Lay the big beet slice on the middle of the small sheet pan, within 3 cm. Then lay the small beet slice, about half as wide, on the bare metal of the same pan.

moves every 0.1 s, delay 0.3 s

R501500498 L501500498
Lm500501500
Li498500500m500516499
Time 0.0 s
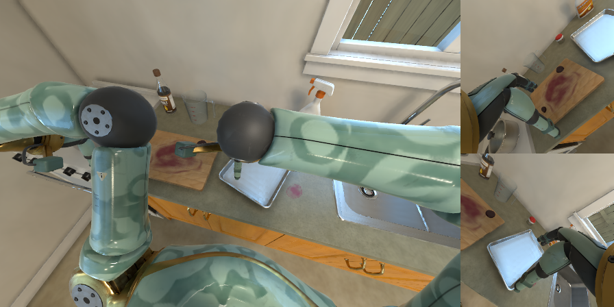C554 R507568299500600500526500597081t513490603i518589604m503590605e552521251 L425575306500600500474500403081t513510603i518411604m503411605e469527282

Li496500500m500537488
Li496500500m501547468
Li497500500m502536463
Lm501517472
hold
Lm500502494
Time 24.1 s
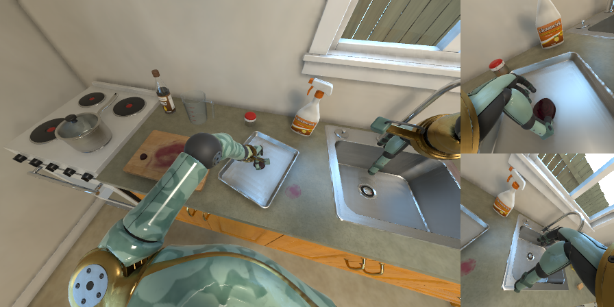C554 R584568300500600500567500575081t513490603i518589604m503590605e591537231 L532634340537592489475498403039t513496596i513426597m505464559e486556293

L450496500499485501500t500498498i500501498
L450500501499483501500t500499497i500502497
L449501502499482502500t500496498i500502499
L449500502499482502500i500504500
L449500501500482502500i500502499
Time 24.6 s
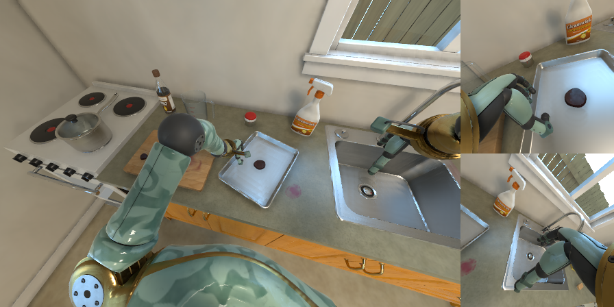C554 R584568300500600500567500575081t513490603i518589604m503590605e592537231 L507627341538592496497497400029t513489592i513433592m505464562e479542290

L448501501500482502500t500496499i501504499m500500498e497500502
L449501502499482502500t500499500i500501500m500499500
L449501502499482502500t500498500i500503500m500500499
L449501502500482502500i500500501m500500501
L449500501500482502500i500502500
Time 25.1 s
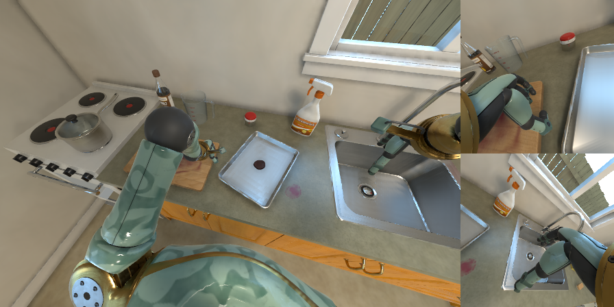C554 R584568300500600500567500575081t513490603i518589604m503590605e592537231 L482627343535593506527496404023t513486590i514437591m505464562e476540290

L449500501499482502500i500499500
L450500502499482502500
L450500502499483502500
L450500502500483502500
L450500502500482502500
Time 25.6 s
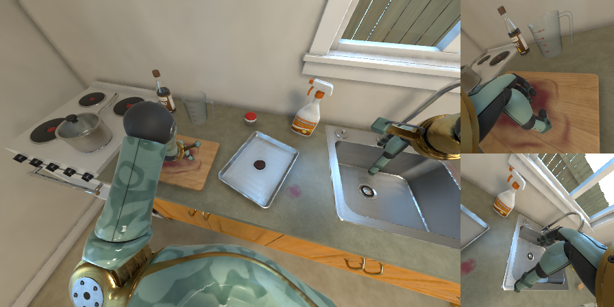C554 R584568300500600500567500575081t513490603i518589604m503590605e592537231 L454627344529594516558496419021t513484591i514438591m505464562e468539293

L450500501500482502500
L450500501500483502500
L450501502500486502500
L452502502500490501500
L458507501500494501500
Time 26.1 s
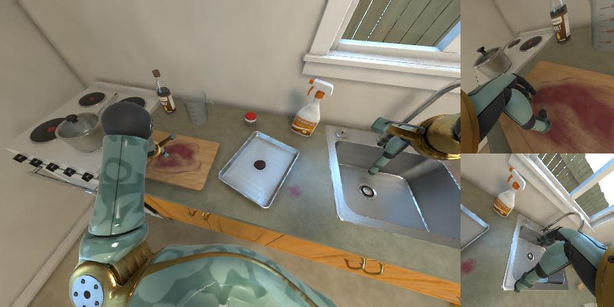C554 R584568300500600500567500575081t513490603i518589604m503590605e592537231 L424628346519595524584497445022t513484591i514437591m505464562e455542296

L468513500500498501500
L482516500
L494515500
L500509499
hold
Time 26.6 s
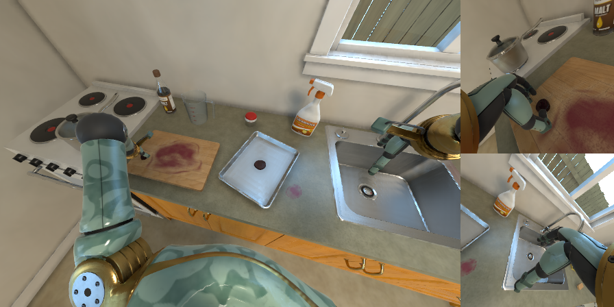C554 R585568300500600500566500575081t513490603i518589604m503590605e593537231 L405632347516596525589497454022t513484591i514437591m505464562e442548297

hold
hold
hold
hold
L501500499
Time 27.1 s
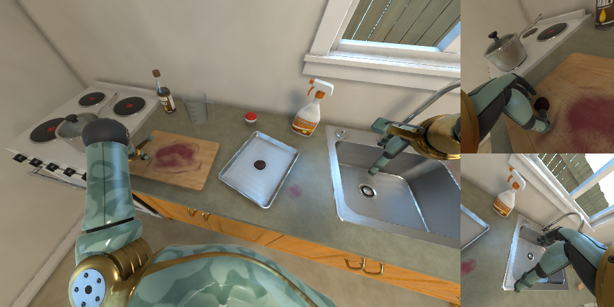C554 R585568300500600500567500575081t513490603i518589604m503590605e592537231 L404636347515596525589498454022t513484591i514437591m505464562e440552298

L502499499
L502499499
hold
hold
hold
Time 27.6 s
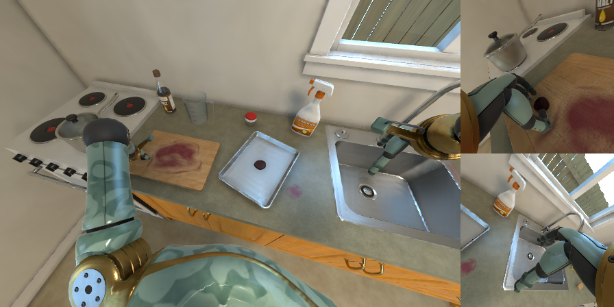C554 R585568300500600500567500575081t513490603i518589604m503590605e593537231 L404635347515596525589498454022t513484591i514437591m505464562e441552298

L500503499
L500507499
L500508499
L500507498
hold
hold
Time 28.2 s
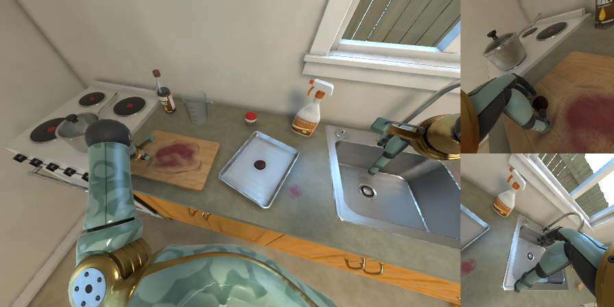C554 R585568300500600500567500575081t513490603i518589604m503590605e593537231 L404638348515596525589498454022t513484591i514437591m505464562e441554299

Lt501496500i501504500
Lt501495500
Li501505500
L501500499i500505500
Lt500498500i500505500
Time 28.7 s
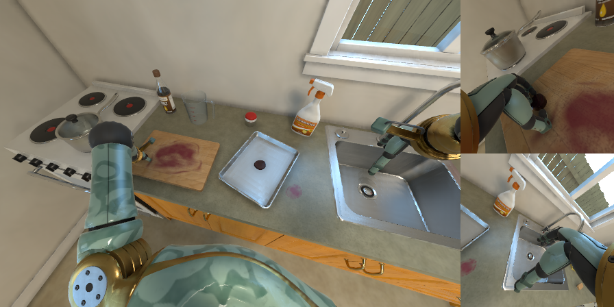C554 R585568300500600500567500575081t513490603i518589604m503590605e593537231 L404639347515596525589498454021t513484591i514438591m505464562e441555299

Lt500501500i499500500
Lt499500499i500502499m500500499
Lt500499499m500500497
Lt500497499i500504499
Lm500500497
